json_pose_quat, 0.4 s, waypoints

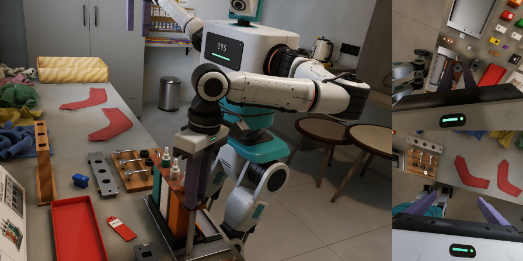R 330 -283 1194, 0 0 -100, 0 -100 0, 128. L 490 411 946, 0 0 -100, 93 37 0, 27. Base. Camera 845 884 1362, -53 -75 -40, -84 54 10
{"right": {"position": [0.330, -0.283, 1.194], "rotation": [0.000, 1.000, 0.000, 0.000], "gripper": 0.128}, "left": {"position": [0.490, 0.411, 0.946], "rotation": [0.001, 0.561, 0.828, 0.001], "gripper": 0.027}, "base": [0.000, 0.000, 0.000]}

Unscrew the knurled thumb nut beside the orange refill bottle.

{"left": {"position": [0.490, 0.410, 0.946], "rotation": [0.004, 0.136, 0.991, 0.001], "gripper": 0.000}}
